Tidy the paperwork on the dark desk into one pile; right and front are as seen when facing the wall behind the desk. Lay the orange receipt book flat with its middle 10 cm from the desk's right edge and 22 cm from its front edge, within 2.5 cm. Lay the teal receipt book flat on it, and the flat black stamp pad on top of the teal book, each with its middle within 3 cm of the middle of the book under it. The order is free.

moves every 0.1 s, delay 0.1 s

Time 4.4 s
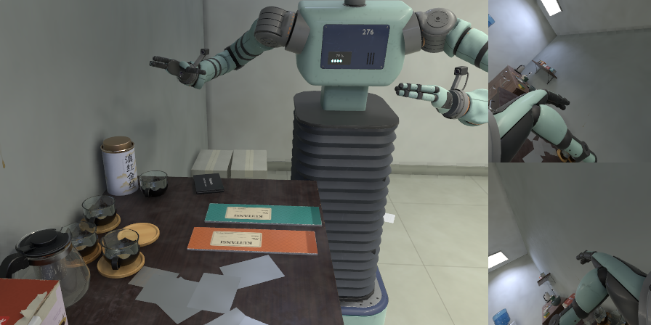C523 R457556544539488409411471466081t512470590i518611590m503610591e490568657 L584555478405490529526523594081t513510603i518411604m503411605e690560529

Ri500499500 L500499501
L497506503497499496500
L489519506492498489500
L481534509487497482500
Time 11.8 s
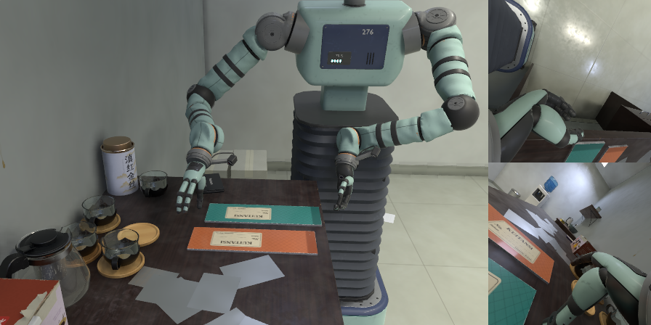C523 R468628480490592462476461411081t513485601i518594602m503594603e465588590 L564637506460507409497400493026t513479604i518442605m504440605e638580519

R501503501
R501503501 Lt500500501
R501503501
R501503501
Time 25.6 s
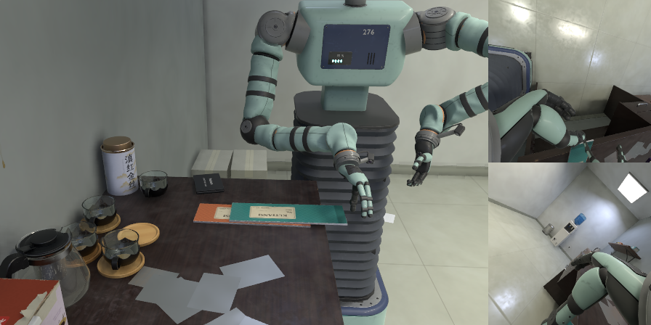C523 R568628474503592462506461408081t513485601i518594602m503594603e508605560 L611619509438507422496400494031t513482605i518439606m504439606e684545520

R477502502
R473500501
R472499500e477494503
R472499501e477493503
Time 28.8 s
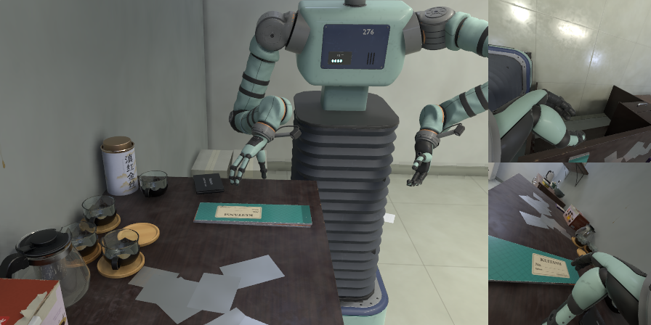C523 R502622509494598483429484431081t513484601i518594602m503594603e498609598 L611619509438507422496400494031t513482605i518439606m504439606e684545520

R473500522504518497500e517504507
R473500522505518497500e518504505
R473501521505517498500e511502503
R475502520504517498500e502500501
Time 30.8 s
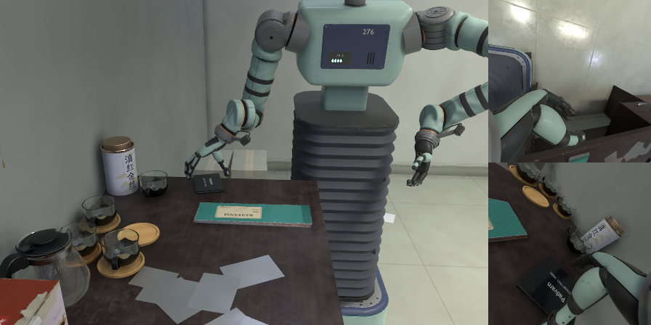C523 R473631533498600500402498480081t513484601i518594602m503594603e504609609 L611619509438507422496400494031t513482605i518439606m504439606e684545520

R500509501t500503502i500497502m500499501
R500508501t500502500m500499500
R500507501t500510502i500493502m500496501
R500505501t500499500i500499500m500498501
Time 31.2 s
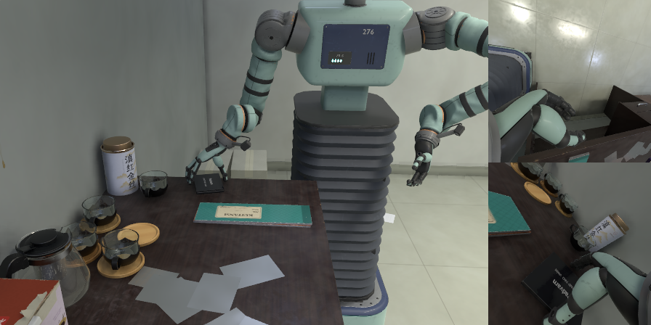C523 R474635532498600500402498480081t513489603i518591604m503593603e504609610 L611619509438507422496400494031t513482605i518439606m504439606e684545520

R500503501t500501500i500498500m500500501
Rt500495499i500504499m500500501
Rt500495499
Rt500500501i500492501m500495501
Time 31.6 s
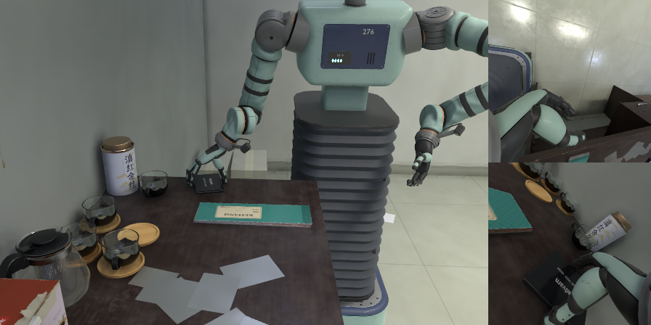C523 R474636532498600500402498480081t513490603i518589604m503591604e503609611 L611619509438507422496400494031t513482605i518439606m504439606e684545520

Rt500508501i500488501m500490501
Rt500512502m500488501
Rt500511501i500490500m500490501
Rt500503501i500500501m500488501
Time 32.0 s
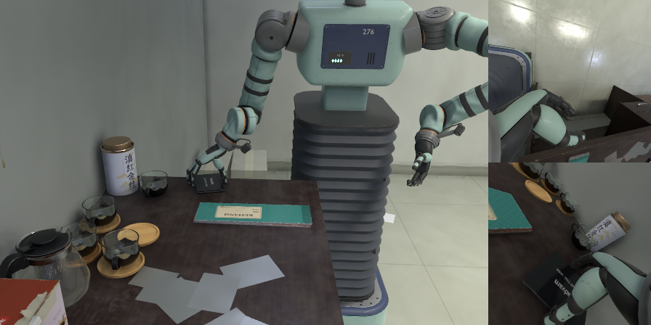C523 R473636532498600500402498480080t513492603i518580605m503587604e503609611 L611619509438507422496400494031t513482605i518439606m504439606e684545520

Rm500487501
Rm500487501
Rt500514502i500490501m500499501
Rt500525502i500484501m500497501
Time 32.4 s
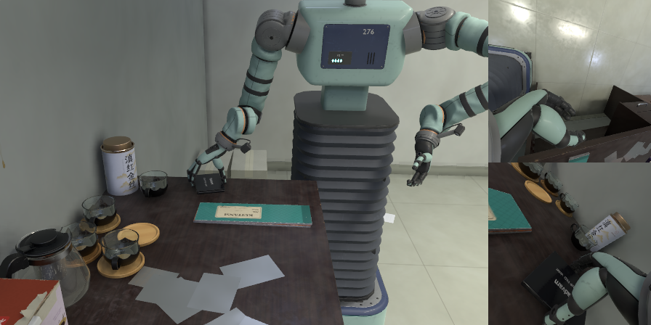C523 R473636532497600500402497480077t513492604i518582606m503581605e503609611 L611619509438507422496400494031t513482605i518439606m504439606e684545520

Rt501532501i500480500m500493501
Rm500492500
hold
hold
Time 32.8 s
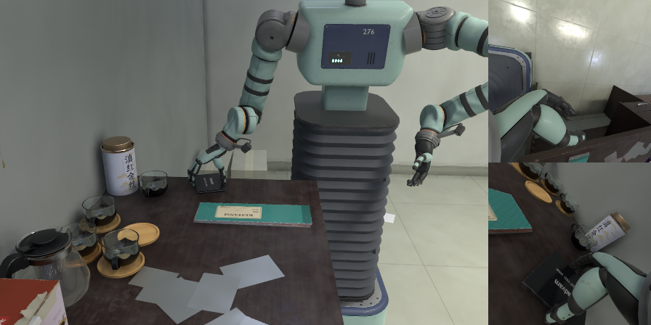C523 R474636532498600500402498480073t512495604i518580606m503582605e503609611 L611619509438507422496400494031t513482605i518439606m504439606e684545520

R500498501i499481500e497500499
R500494501
R499488500
R500484501
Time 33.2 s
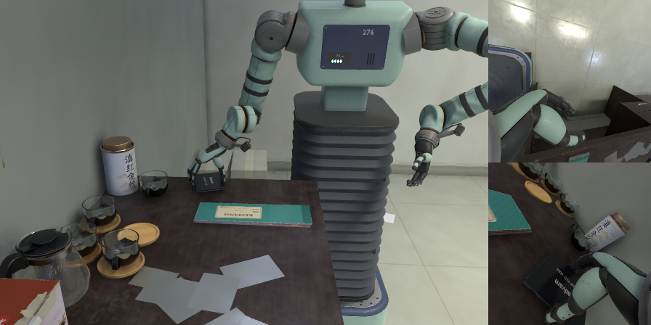C523 R473635532498600500402498480073t512496604i518580605m503581605e503609610 L611619508438507422495400494031t513482605i518439606m504439606e684545520

R501482501
R500482501
R500489501
hold
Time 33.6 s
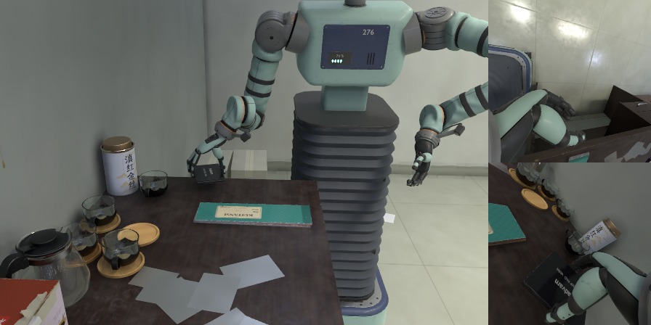C523 R474628532498600500402498480073t512496604i518580605m503581605e505610608 L611619509438507422496400495031t513482605i518439606m504439606e684545520

hold
Rt503529500i498480500
R501498500500499500500
R504496495500494500500
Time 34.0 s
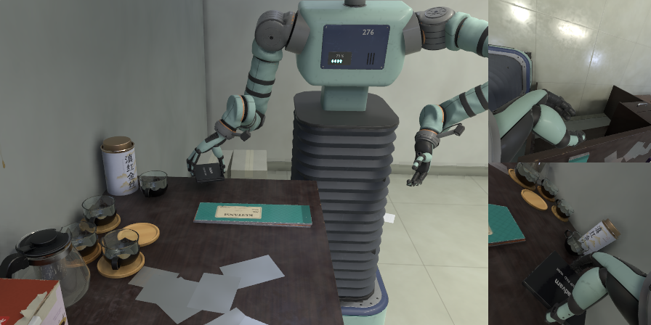C523 R474628532498600500402498479073t513496604i518580605m503581605e506610607 L611619509438507422496400494031t513482605i518439606m504439606e684545520

R508495490500488500500e485496500
R512496486500484500500
R514497483500483500500t500528500i500479500m501492500
R515498480499482500500
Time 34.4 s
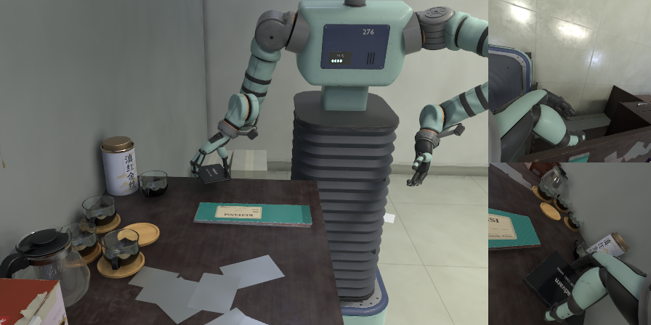C523 R478626527498600500408498461073t514496604i517581605m503582605e501609607 L611619509438507422496400494031t513482605i518439606m504439606e684545520

R516499478499482499500
R517499478500482499500e481494489
R517499478500482500500e480493487
R516498479499482500500e482494486
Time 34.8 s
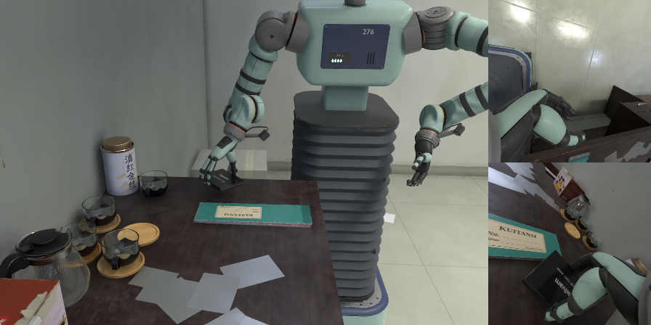C523 R485626517498600500422498437073t514496604i518581605m503582605e493607603 L611619509438507422496400494031t513482605i518439606m504439606e684545520

R516498479499482499500t499528500e484495485
R517498478499482499500e485494483
R517499478500482499500e485492482
R517499478500482499500
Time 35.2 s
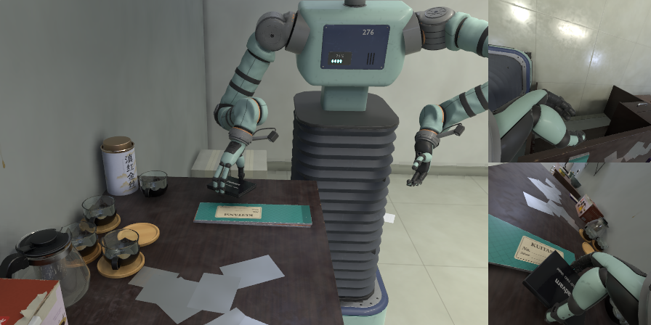C523 R492627507498600499442498419073t512496604i518581605m503582605e486604596 L611619509438507422496400494031t513482605i518439606m504439606e684545520

R517498478499482499500
R516498479499482499500
R516499479499482500500
R514501481500484500500
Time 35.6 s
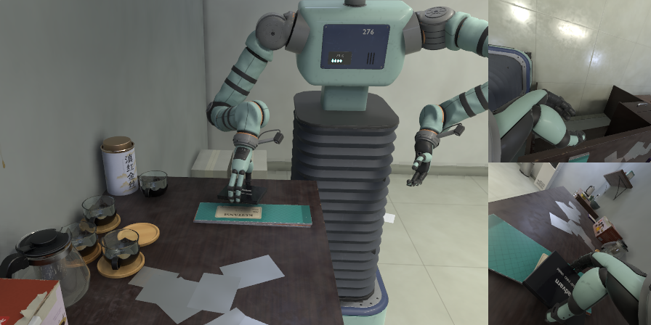C523 R500627495499600498470498405073t512496604i518581605m503582605e479600586 L611619509438507422496400494031t513482605i518439606m504439606e684545520

R512504484500485499500
R509507489499488499500
R507510492499492499500t502527500
R505511495500494500500
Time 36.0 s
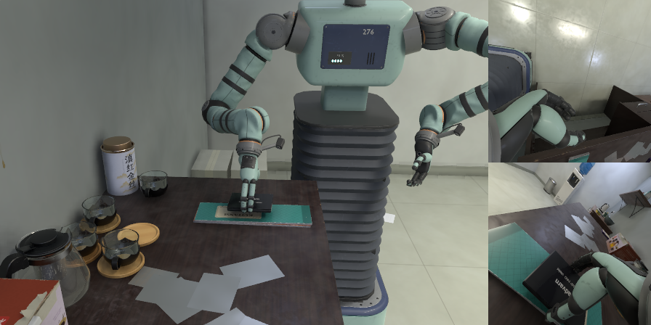C523 R504630490499600498486498401073t512496604i518581605m503582605e478598581 L611619509438507422496400494031t513482605i518439606m504439606e684545520

R503509497500495500500
R501504499
hold
hold
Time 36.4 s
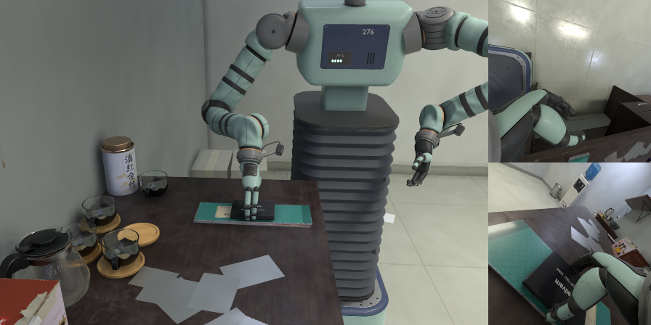C523 R505634489500600498492498400073t512496604i518580605m503582605e477598580 L611619509438507422496400494031t513482605i518439606m504439606e684545520

R500499501t501514501i500490501m500496500
R499499501t500499500i500499500m500499500
Ri500501500m500501500
R499499501t500499500i500502500m500502500
R499498501t500500501i500502500m500503500
Rt500499500i500503500m500503500
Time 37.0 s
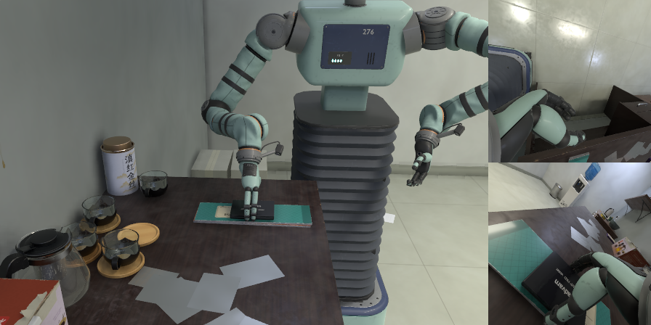C523 R505634489500600498492498400077t512493604i518582605m503583605e477598581 L611619509438507422496400494031t513482605i518439606m504439606e684545520

R500497500t500493498i500508498m500508499
Rt500489495i500513495m500513496
R500500501t500489495i500512495m500512496
R500502502t500494496i500507496
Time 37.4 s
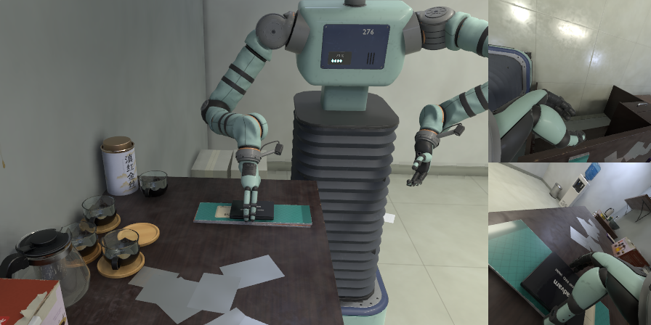C523 R504633489500600498492498400081t512487602i518591603m503591604e477598580 L611619509438507422496400494031t513482605i518439606m504439606e684545520

R500503502500499500500m500503498
R500504501
R501504501500499500500
R501503501
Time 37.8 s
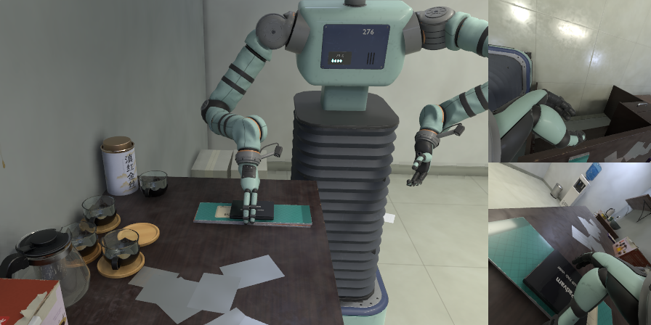C523 R504635489500600498492498400081t513481598i518597599m503598600e477598581 L611619509438507422496400494031t513482605i518439606m504439606e684545520

R500501501
hold
hold
Rt500504503i500495503m500495503
Rt500510505i500490505m500489505
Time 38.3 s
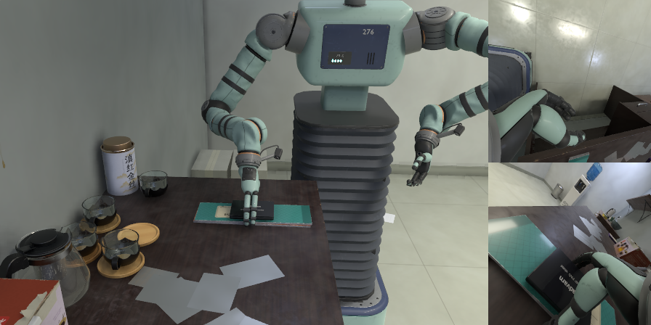C523 R505636489500600499493499400081t513481598i518598599m503598600e477598581 L611619509438507422496400494031t513482605i518439606m504439606e684545520

Rt500510505i500489505m500488504
Rt500509504i500496503m500496503
Rt500501501i500503499m500497502
Rt500503501i499500500m500501500
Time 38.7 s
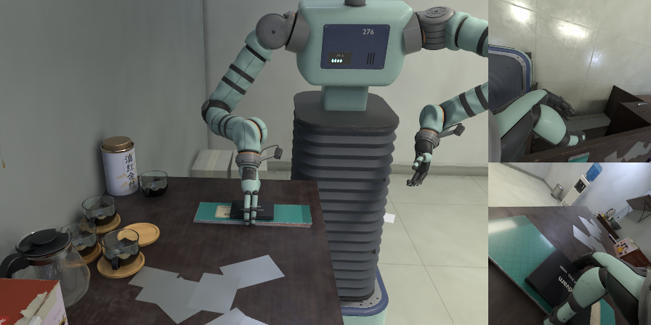C523 R505636489500600498493498400081t512489603i518590604m503590604e477598581 L611619509438507422496400494031t513482605i518439606m504439606e684545520

Rt501507501i499495501m500499499
Rt501512503i500492502m500497500
hold
Rt500513504i500492503m500494502
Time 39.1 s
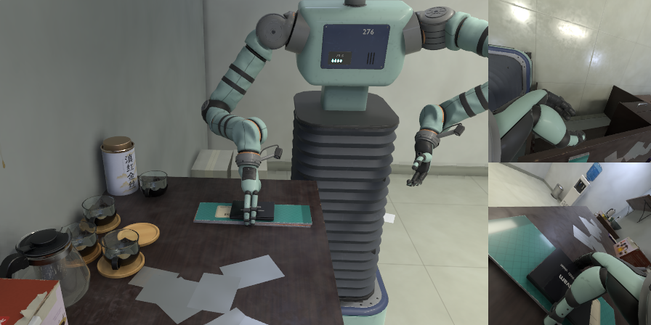C523 R505636489500600498493498400081t513490603i518590603m503591604e477598581 L611619509438507422496400494031t513482605i518439606m504439606e684545520

hold
R500500501
Rt500512503
R499500504
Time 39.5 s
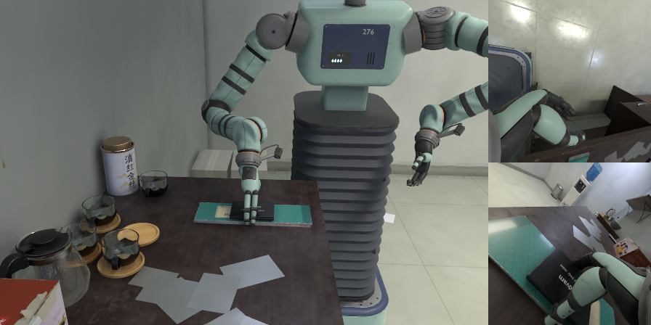C523 R505636489500600498493498400081t512490604i518590604m503590605e477598581 L611619509438507422496400495031t513482605i518439606m504439606e684545520

R498500509
R496501514
R495501518
R494500523
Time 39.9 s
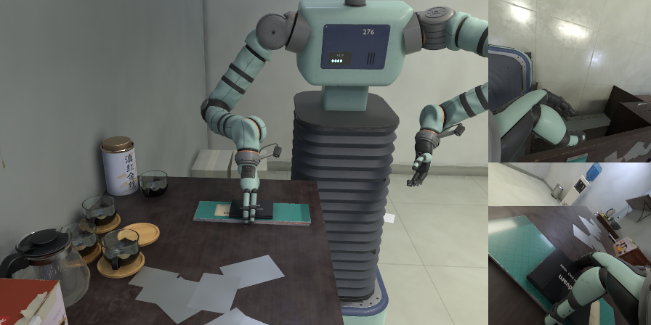C523 R504636492500600498493498400081t513491604i518591604m503591605e476598584 L611619508438507422496400494031t513482605i518439606m504439606e684545520

R492500528
R491501530
R491501531
R491501530
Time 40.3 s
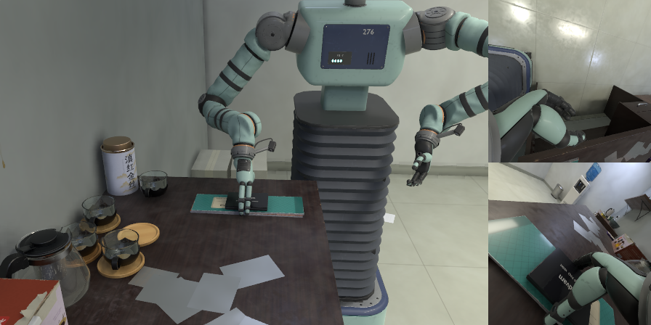C523 R501636503500600498493498400081t513491604i518591604m503591605e473596595 L611619509438507422496400494031t513482605i518439606m504439606e684545520

R492501526
R494501522
R495501519
R495501516t500511503i500490503
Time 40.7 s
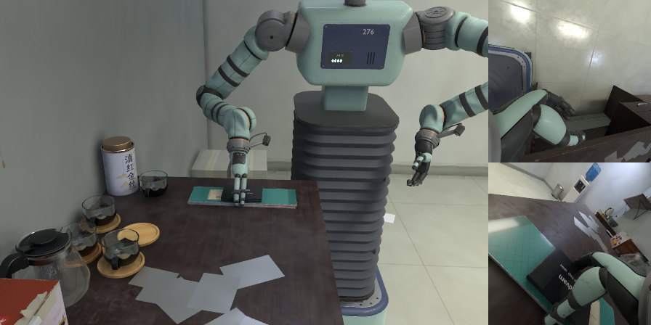C523 R498636514500600498493498400081t513491604i518591603m503591605e470592606 L611619509438507422496400494031t513482605i518439606m504439606e684545520

R496501514
R497500510
hold
R500501503
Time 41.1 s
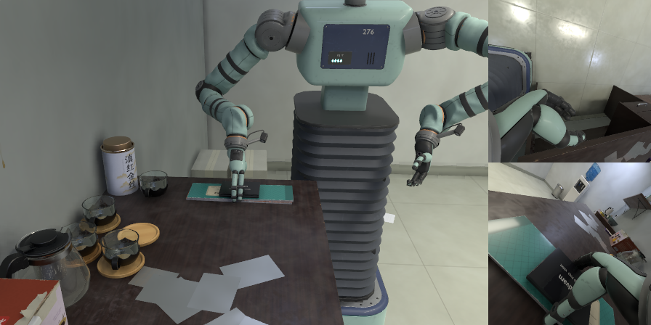C523 R496636519500600498493498400081t513491604i518591604m503591605e470589612 L611619509438507422496400494031t513482605i518439606m504439606e684545520

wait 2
R499501502t500505502i500495502m500497501
R498500502t501500500i500500501m500500501
Rt500499500i500501500m500501500
Rt500499500i500501499m500501499
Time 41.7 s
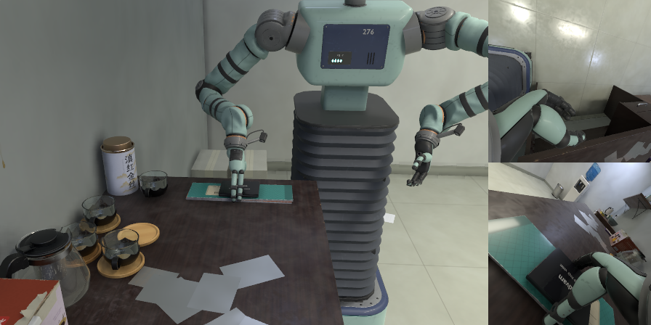C523 R496636519500600498493498400081t513490603i519592603m503591605e469589612 L611619509438507422496400494031t513482605i518439606m504439606e684545520

R500499501t499498499i500503498m500502498
R500496501t499497499m500503498
R500490501t499491495i499507495m500507495e494495497
R501484501i499505497m500505496
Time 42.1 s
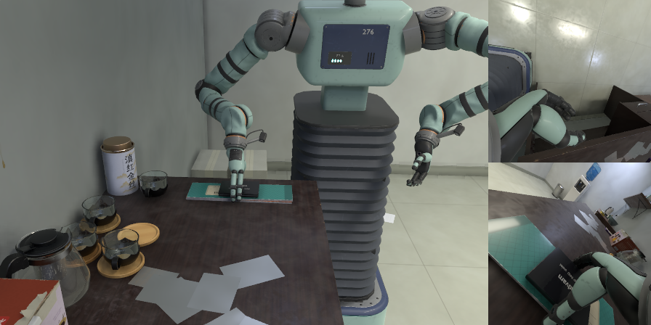C523 R496636519500600498493498400081t513488602i519594602m503594604e469589612 L611619509438507422495400494031t513482605i518439606m504439606e684545520

R501477498t500494496i499502498
R500472495499500500500t500498498
R501470491492500500500
R500469488485500501500
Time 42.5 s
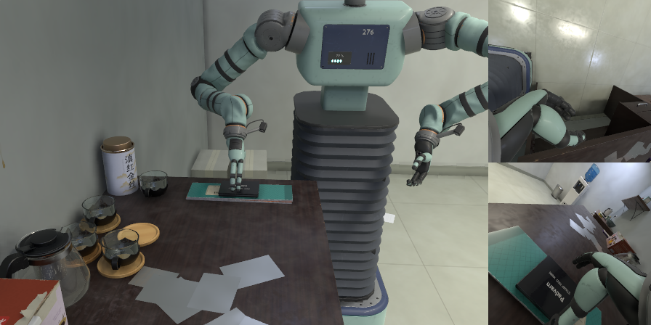C523 R496627518500600498493498400081t513480598i518598599m503599600e465586609 L611619509438507422496400495031t513482605i518439606m504439606e684545520

R500467485482500501500
R499466482481500501500
R499466480481500501500
R499469482483500501500
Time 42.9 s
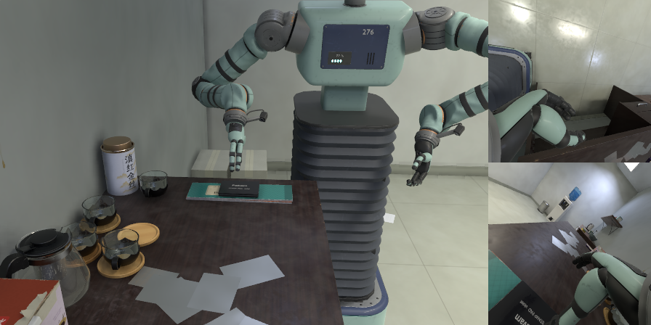C523 R495611509498595470493470405081t512480598i517598599m503599600e467588611 L611619509438507422496400495031t513482605i518439606m504439606e684545520

R500481490489500501500
R500493497
hold
hold
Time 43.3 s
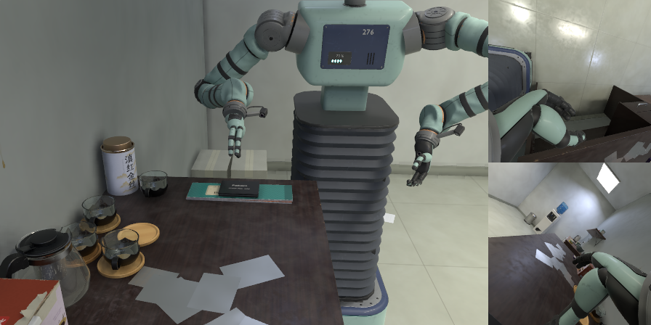C523 R495604505497591458494458409081t512480598i517598599m503599600e469589611 L611619509438507422496400494031t513482605i518439606m504439606e684545520

hold
hold
hold
hold
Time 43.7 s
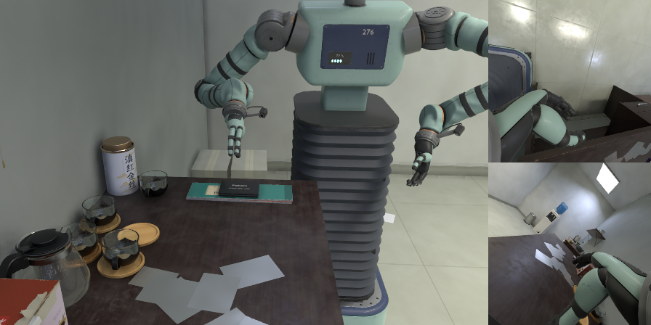C523 R495604505497591458494458410081t512480598i517598599m503599600e469589611 L611619509438507422496400494031t513482605i518439606m504439606e684545520

hold
hold
hold
hold
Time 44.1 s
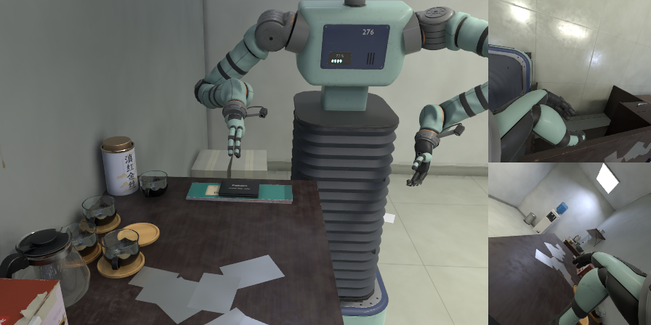C523 R495604505497591458494458410081t512480598i517598599m503599600e469589611 L611619509438507422496400494031t513482605i518439606m504439606e684545520

done
